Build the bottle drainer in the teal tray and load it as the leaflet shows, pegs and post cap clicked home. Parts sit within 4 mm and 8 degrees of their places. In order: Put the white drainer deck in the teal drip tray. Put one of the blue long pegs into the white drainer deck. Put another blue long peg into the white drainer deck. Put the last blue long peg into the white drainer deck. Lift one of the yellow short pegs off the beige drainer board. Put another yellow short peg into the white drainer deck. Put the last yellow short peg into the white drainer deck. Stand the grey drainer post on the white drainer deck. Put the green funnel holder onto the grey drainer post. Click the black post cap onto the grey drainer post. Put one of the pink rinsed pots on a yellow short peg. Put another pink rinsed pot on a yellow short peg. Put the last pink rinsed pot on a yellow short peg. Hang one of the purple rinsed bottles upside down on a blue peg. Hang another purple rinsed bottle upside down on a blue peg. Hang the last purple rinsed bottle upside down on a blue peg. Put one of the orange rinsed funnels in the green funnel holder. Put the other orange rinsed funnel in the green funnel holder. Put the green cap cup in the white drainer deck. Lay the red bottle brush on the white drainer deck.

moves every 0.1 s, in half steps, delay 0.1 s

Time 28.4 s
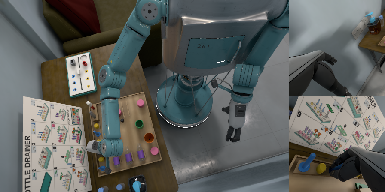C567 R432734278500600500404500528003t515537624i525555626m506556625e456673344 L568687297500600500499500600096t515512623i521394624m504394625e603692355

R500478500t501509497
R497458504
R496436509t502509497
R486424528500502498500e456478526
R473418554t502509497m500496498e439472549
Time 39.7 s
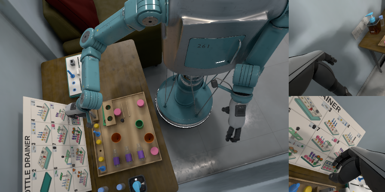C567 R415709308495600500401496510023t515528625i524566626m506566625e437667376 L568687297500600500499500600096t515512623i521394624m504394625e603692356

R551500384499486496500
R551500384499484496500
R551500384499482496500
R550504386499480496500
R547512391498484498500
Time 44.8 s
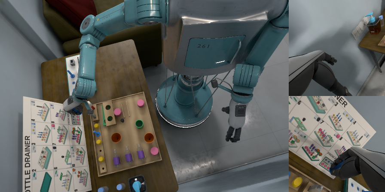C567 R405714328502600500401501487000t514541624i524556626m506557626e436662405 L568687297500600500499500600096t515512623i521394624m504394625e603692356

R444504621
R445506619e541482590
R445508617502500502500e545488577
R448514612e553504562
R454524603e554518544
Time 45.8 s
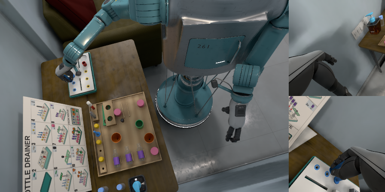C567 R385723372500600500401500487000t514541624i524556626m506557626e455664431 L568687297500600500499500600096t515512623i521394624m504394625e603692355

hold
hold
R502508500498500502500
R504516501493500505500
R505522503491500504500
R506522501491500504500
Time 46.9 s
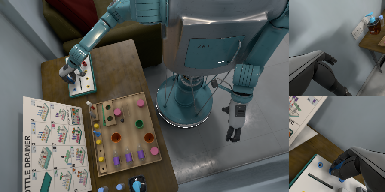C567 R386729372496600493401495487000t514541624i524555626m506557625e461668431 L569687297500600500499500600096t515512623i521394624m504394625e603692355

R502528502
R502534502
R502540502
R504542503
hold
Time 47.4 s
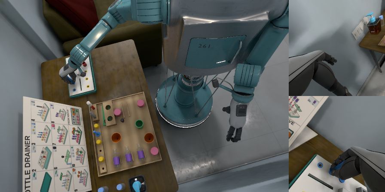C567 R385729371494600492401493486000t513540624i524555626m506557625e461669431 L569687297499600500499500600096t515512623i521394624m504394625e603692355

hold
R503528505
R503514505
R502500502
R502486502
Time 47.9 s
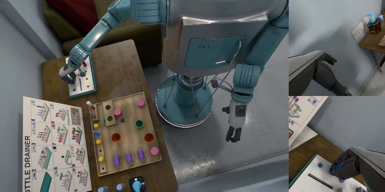C567 R386729371496600493401495487001t514540624i524555626m506557625e461669431 L568687297500600500499500600096t515512623i521394624m504394625e603692355

R502474502
R500470500
R500482498
hold
hold
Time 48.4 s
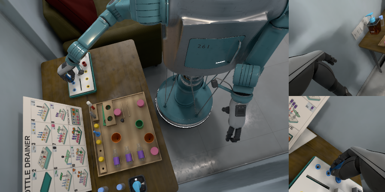C567 R386724372497600494401496487001t514540624i524555626m506557625e460666433 L568687297500600500499500600096t515512623i521394624m504394625e603692355

hold
R500506500
R500514502
R498518502500500502500
R498516500t502514495m500494497
R500516498
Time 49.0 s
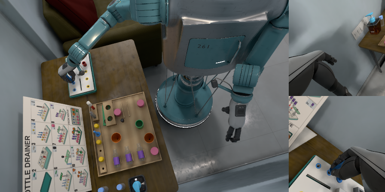C567 R385727372496600493401495487001t514540624i524555626m506557625e461668432 L568687297500600500499500600096t515512623i521394624m504394625e603692355

R500514500e498500498
R500514502
R500516500
R502518498
R502520500
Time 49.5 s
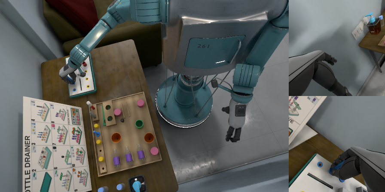C567 R385730372495600493401494487001t513541624i524555626m506557625e461669431 L569687297500600500499500600096t515512623i521394624m504394625e603692355

R502524500
R502528500
hold
hold
hold
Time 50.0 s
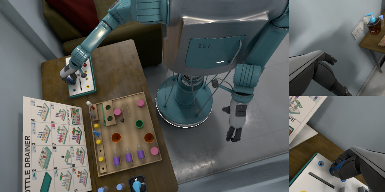C567 R385732371494600493401493487001t513540624i524554626m506557625e461670430 L569687297500600500499500600096t515512623i521394624m504394625e603692355

R502514502t502510497i499494498m500496499
R500508502t501503499i500498499m500499499
R500504500t500499500i500501500m500501500
R500504500t500499500i499502500m500502500
Rt500498500i499503500m500502500
Rt500497500i500503500m500503500
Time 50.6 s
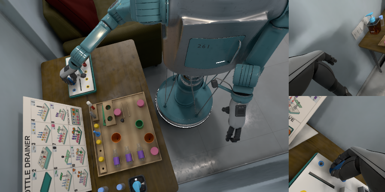C567 R385731371495600493401495487004t513538625i524556626m506558625e461669430 L569687297500600500499500600096t515512623i521394624m504394625e603692355

Rt501492500i500508500m500507500
R500502502t501490500i500511500m500511501
Rt501493500i500512500m500511501
Rt501497500i499508500m500509501
Ri499500500m500501500
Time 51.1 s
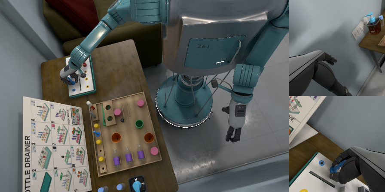C567 R385732372496600493401495487024t514529624i524567625m506570625e461669430 L568687297500600500499500600096t515512623i521394624m504394625e603692355

Ri500497500m500496500
Rm500493500
Ri500498500
Ri500499500
R500496500t500499500i500501500m500501500
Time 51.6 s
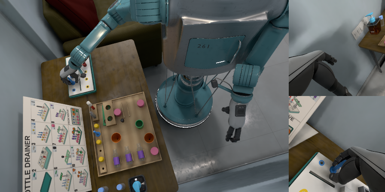C567 R385732372496600493401495487021t515529625i524565625m506566626e461669430 L568687297500600500499500600096t515512623i521394624m504394625e603692355

R500472500
R500446498
R500428498
R503420495e484464517
R517420469m500499500e476470505
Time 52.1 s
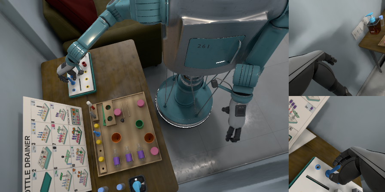C567 R385720371496600493401495487023t515528624i524566625m506567626e459664434 L568687297500600500499500600096t515512623i521394624m504394625e603692355

R533428437502500498500
R546448414502502498500
R555468403502502498500
R558482398503500496500e452512437
R558490396503500496500e448508426
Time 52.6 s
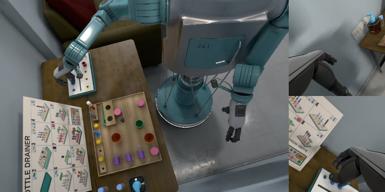C567 R396705352497600495401496488023t515528624i524566625m506566626e449664424 L568687297500600500499500600096t515512623i521394624m504394625e603692355

R558496396e450508416
R558498396502500498500
R558500396502500498500
R558504396503500496500
R558510398503502496500
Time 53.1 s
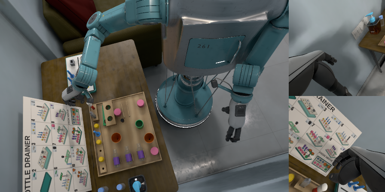C567 R412705324498600498401498488023t515528624i524566625m506566626e437666398 L568687297500600500499500600096t515512623i521394624m504394625e603692355

R556516399
R552528409502500498500
R544538423
R531544449
R518542473
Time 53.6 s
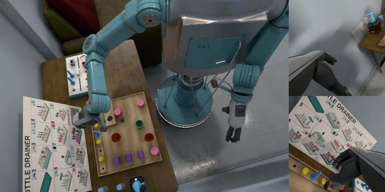C567 R425711301499600500401499489023t515528624i524566625m506566626e440671375 L568687297500600500499500600096t515512623i521394624m504394625e603692355

R508528489
hold
hold
hold
R500522502500500498500e499500504
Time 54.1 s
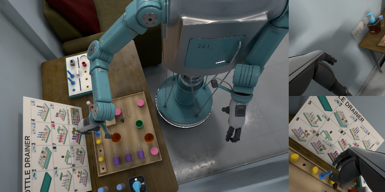C567 R427716299500600500401500489023t515528624i524566625m506566626e441673374 L568687297500600500499500600096t515512623i521394624m504394625e603692355

R502546502
R502560502
R502562500
R500556500
R500544500
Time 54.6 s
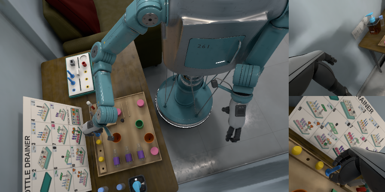C567 R427731299501600500401501489023t515528624i524566625m506566626e445677375 L568687297500600500499500600096t515512623i521394624m504394625e603692355

R500524500
hold
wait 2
Rt500505500i500495500m500495500
hold
Rt500505500i500495500m500494500
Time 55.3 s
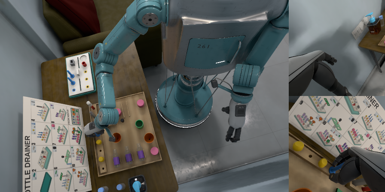C567 R427734299500600500401500489019t515530625i524564626m506563626e446678375 L568687297500600500499500600096t515512623i521394624m504394625e603692355

Rt500505500i500494500m500494500
Rt500505500i500495500m500494500
Rt500505500i500494500m500494500
Rt500505500i500494500m500494500
Rt500503499i499498499m500498499
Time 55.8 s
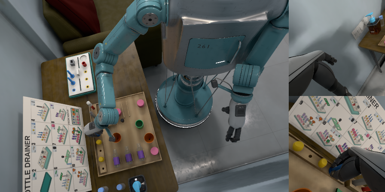C567 R427733299500600500401500489005t515536625i524557626m506556626e445678375 L568687297500600500499500600096t515512623i521394624m504394625e603692355

Rt501508497i499497498m500497497
Rt502513495i498495497m500495496
R500494500
R500478500i498493497m499493497
R500456502
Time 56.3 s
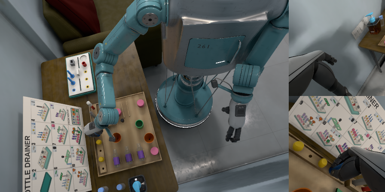C567 R427733299500600500401500489002t515539624i524557625m507555625e445677375 L568687297500600500499500600096t515512623i521394624m504394625e603692355

R497434505
R486418520t501510497i499493498m500496498e466462517
R471408541t500508497i499494498m501498499
R456416564t500509497i499493498m500497499
R446442585500498498500t500510496
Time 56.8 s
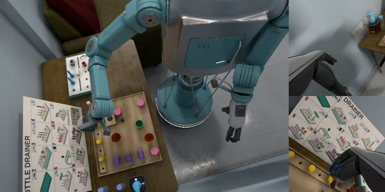C567 R423713305500600500401500489002t515538624i524557625m506554625e436667383 L568687297500600500499500600096t515512623i521394624m504394625e603691356

R437470597t501512496i498492498m500495498
R431494604
R431510608502500500500i498492497
R429520608
R431526604
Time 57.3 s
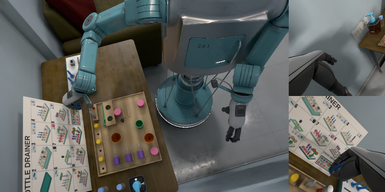C567 R406709332502600500401502487001t515539624i524556626m506554625e440663411 L568687297500600500499500600096t515512623i521394624m504394625e603692356

R431532604502500502500
R437536597e534490562
R445542587e527490546
R458544565
R476542538
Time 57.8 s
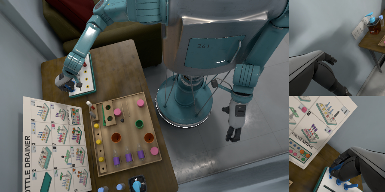C567 R389718357501600501401501487001t515539624i524556626m507554625e448662425 L568687297500600500499500600096t515512623i521394624m504394625e603692356

R490532516
hold
R500504500
hold
hold
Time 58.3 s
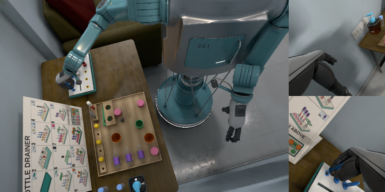C567 R387723361501600501401501487001t515539624i524556626m507554625e449663425 L568687297500600500499500600096t515512623i521394624m504394625e603692356

R502508498500500502500
R502516498497500504500
R502518500497500505500
R502518502497500505500
R502518502
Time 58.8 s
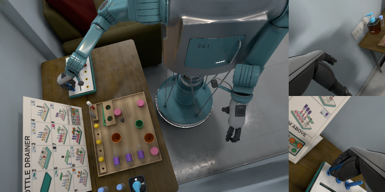C567 R387727361497600499401497487001t515539624i524556626m507554625e452666426 L568687297500600500499500600096t515512623i521394624m504394625e603692356

R500516500
R500514500
R500516500
R502520500
R502526502
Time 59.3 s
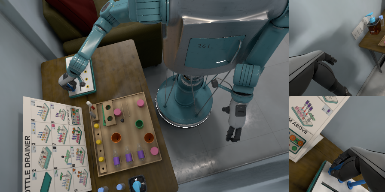C567 R387729360496600498401496487001t515539624i524556625m506554625e452667425 L569687297500600500499500600096t515512623i521394624m504394625e603691356

R502532502
R504538503
hold
hold
hold
R503526505
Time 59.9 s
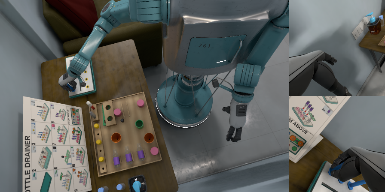C567 R387729360495600497401495487001t514538624i524555625m506554625e453668425 L569687297500600500499500600096t515512623i521394624m504394625e603692356

R503512505e495494503
R504498503
R502484502
R500472500
R500470500
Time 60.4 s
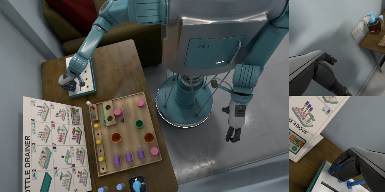C567 R387727361497600498401497487001t514538624i524556625m507554625e452665426 L568687297500600500499500600096t515512623i521394624m504394625e603692355

R502482500
R500494500
hold
hold
R500506498
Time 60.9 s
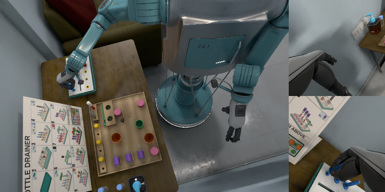C567 R387724361497600498401497487001t514538624i524556625m507554625e451664427 L568687297500600500499500600096t515512623i521394624m504394625e603692355

R500514498
R498516500502500500500
R498516500
R500516500
R500516500
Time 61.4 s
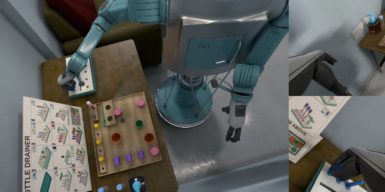C567 R387728360497600499401497487001t514538624i524556625m507554625e452666425 L568687297500600500499500600096t515512623i521394624m504394625e603692355

R500514500
R500516500
R502518500
R502524502500500498500
R502530502
